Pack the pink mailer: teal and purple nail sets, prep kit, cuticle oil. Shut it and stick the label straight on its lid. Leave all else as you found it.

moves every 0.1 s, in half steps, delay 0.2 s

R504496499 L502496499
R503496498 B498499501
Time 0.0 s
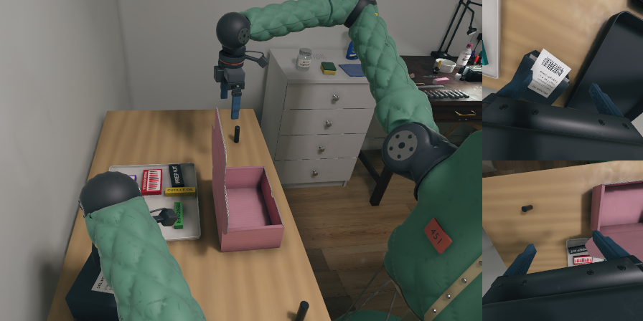C538 R499625469500600500529500404110e602569544 L458651340500600500529500404110e535613241

B493495505
L504496499 B487490511
B480485516
B473480520
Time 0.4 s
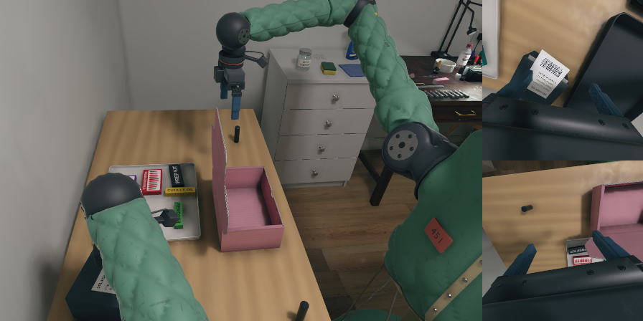C538 R500625469500600500530500404110e602569545 L459651340500600500530500405110e536613242

B467475525
B462471530
R502498499 B457466534
B452462537
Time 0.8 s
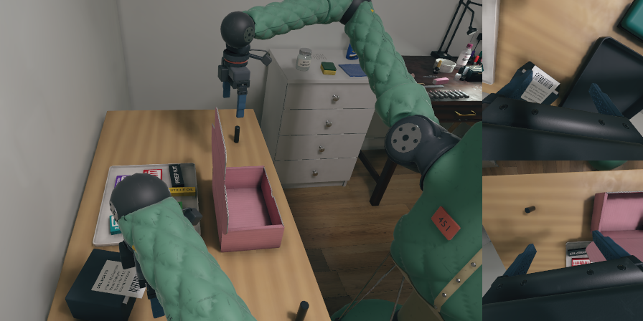C538 R503625471500600500536500407110e600569553 L471650340500600500536500407110e552612246

B448460541
B448459542
B445456543
B443455544
